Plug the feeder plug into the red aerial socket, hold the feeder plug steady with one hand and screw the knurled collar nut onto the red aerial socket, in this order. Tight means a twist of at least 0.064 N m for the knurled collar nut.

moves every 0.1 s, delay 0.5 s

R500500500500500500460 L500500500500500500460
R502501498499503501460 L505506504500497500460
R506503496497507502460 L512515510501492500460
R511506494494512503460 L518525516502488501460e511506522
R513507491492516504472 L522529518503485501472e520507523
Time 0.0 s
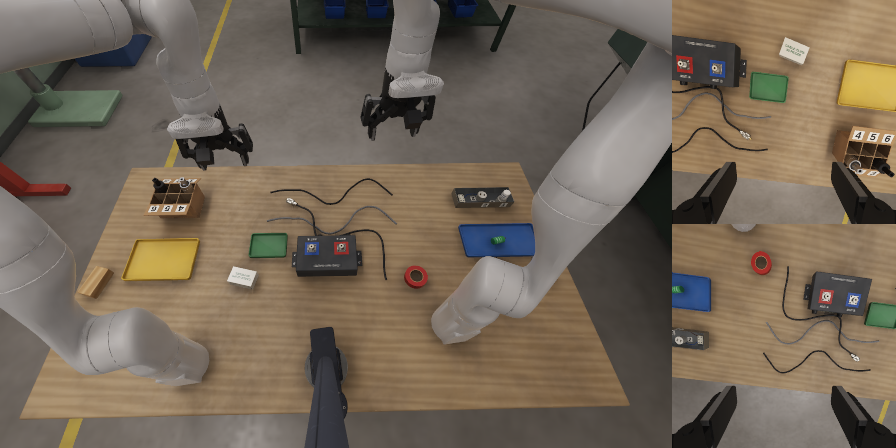C558 R531618381500600500401500487085e587531326 L435631371500600500401500486086e400531304

R513507490492518505500 L523532519503484501500e526508524
R512507491492519505500 L523533520503483501500e531509522
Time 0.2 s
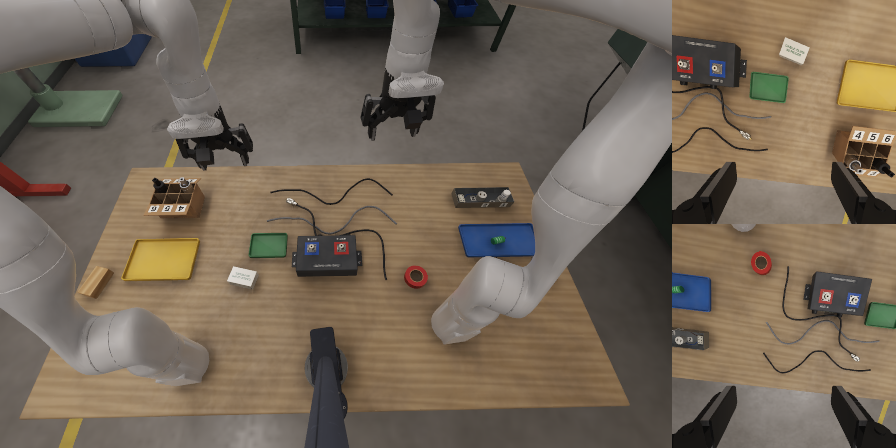C558 R531618381500600500401500487081e587531326 L435631372500600500401500486082e400531304

R512508491491519505500 L523535520503482501500e535511522
R510508491490519505500 L523536519503481501500e535513521
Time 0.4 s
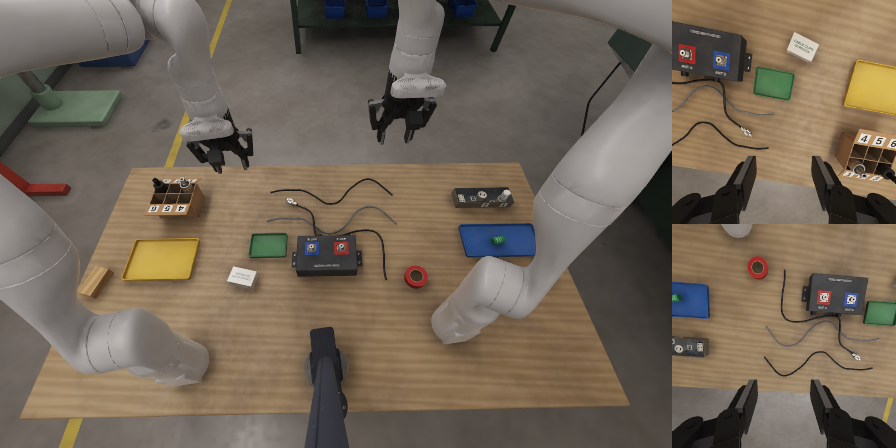C558 R532619379498600497400498494041e587531325 L438636374500600501402500478046e400532308

R508507492491519505500 L521536518504480501500e535515521
R506506493491519505500 L520537517504480502500e534517521
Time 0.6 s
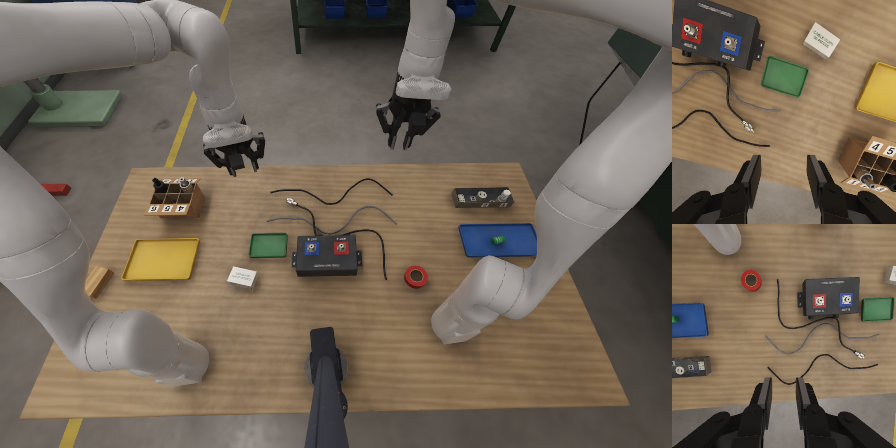C558 R535621377494599492400494507024e589531324 L443643379499600502406500467039e404534313

R505506493491519505500 L519537516503480502500e533519522
R504506493491519505500 L517539514503479502500
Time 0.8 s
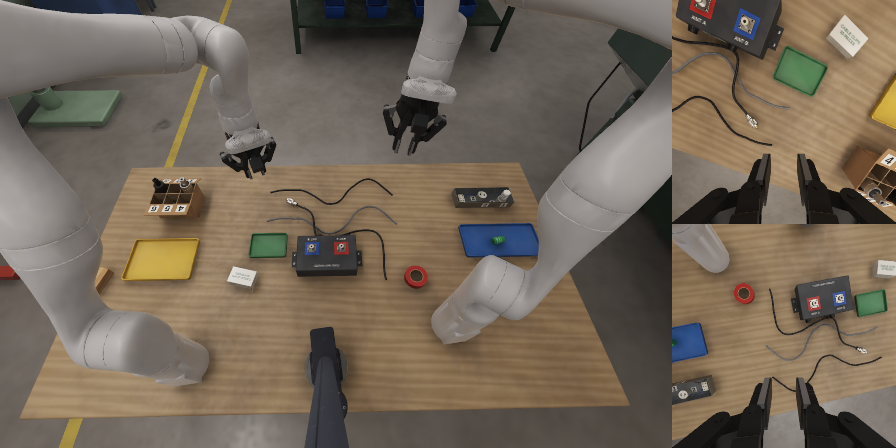C558 R538622375489598487403492523024e590531322 L448650383497600504411499455026e411536319

R502506494491519505500 L514536512503480503500
R501505495492519505500 L511528509502485502500
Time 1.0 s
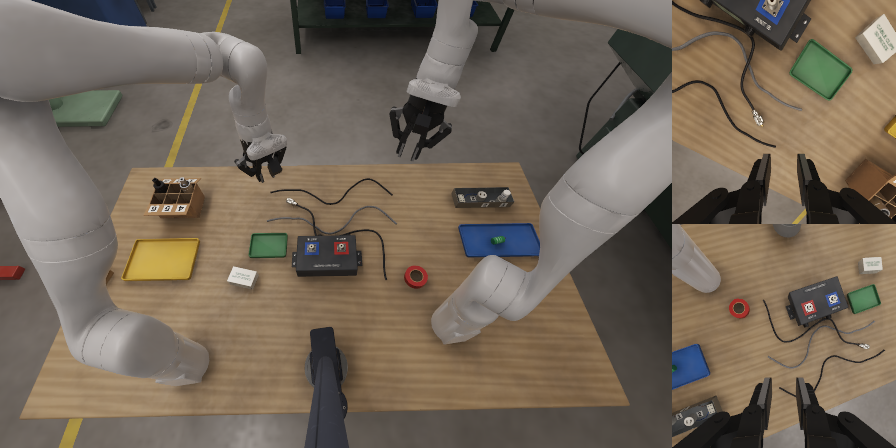C558 R540624373482597482408490537024e591531321 L453658387496600505419499442026e419539324

R499505495492519505500 L507517506502490501500
R497505495491519505500 L502508503
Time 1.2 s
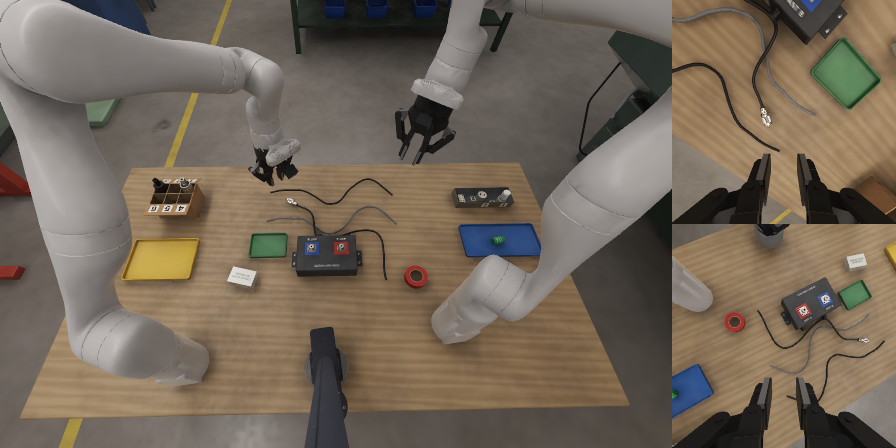C558 R541625372476595479414490551024e593531320 L457667391493600506428499430026e426543329

R497504496492518505500
R497503497493515505500
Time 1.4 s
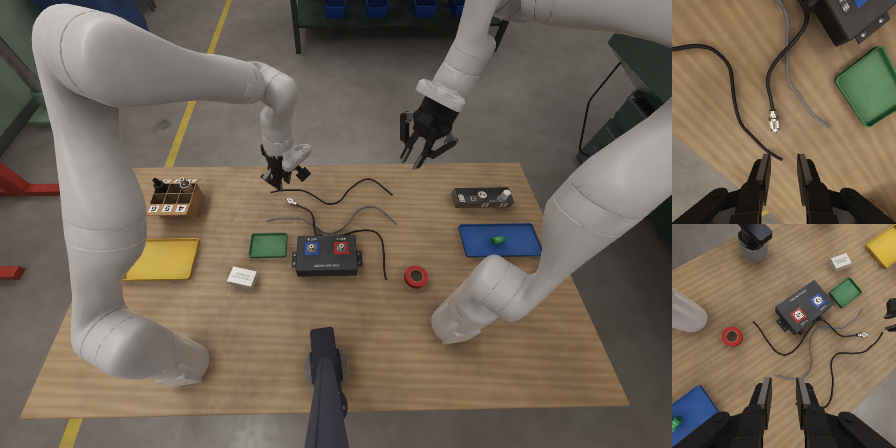C558 R542627370469592476423491564024e594531319 L461675394490599506441499419026e433548334

R496503498495512504500
R498502499496509502500
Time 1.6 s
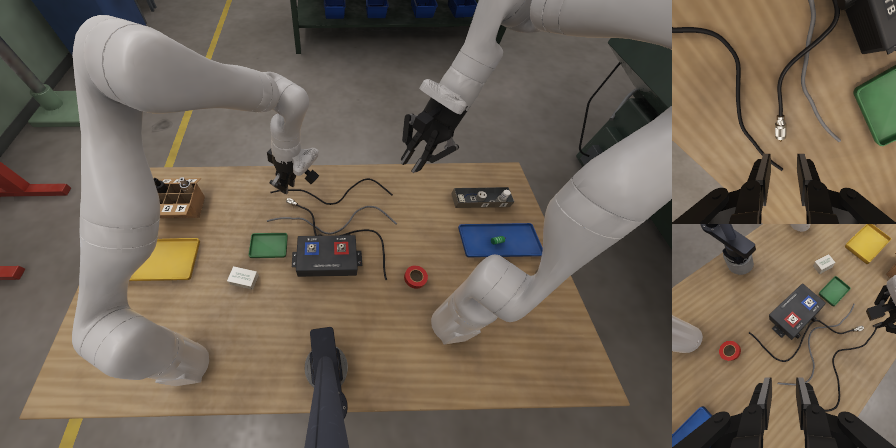C558 R542628369462589476434493575024e595531318 L463680395488599506449499414026e439552337

R498501499498505501500
R499500500
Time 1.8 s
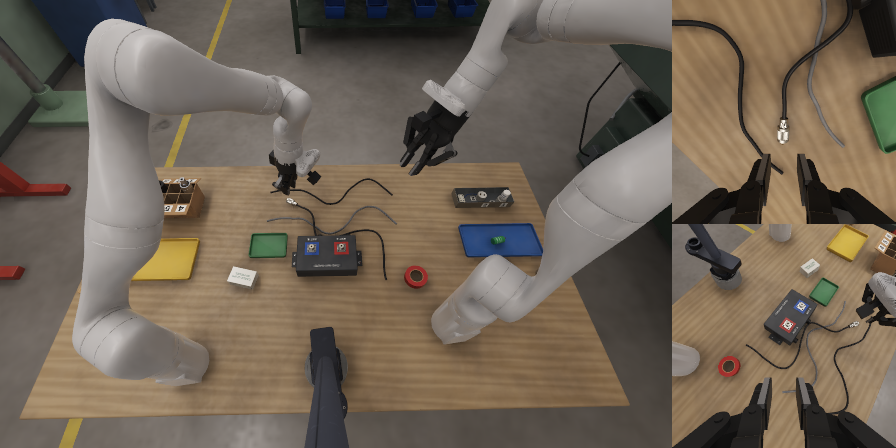C558 R541629368455586475446496584024e595531317 L463682396488599507451500413026e441553338

hold
hold
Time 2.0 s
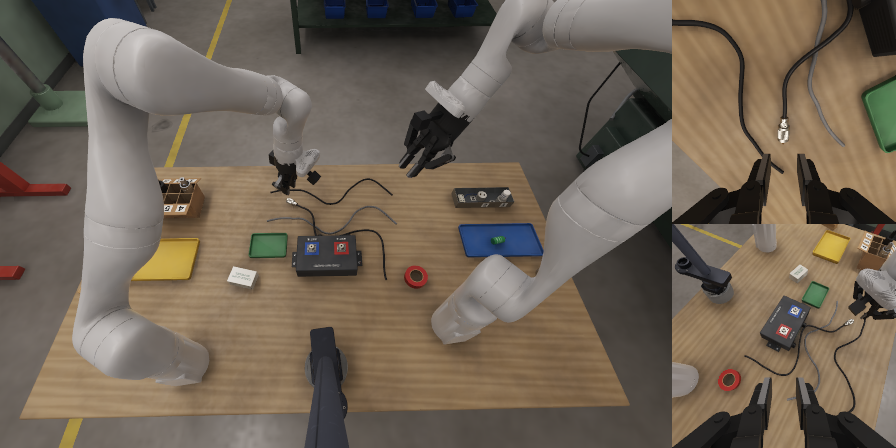C558 R540630368450583477455498589024e596531316 L463682396488599507451500413026e441553338

hold
L506511497500502500500
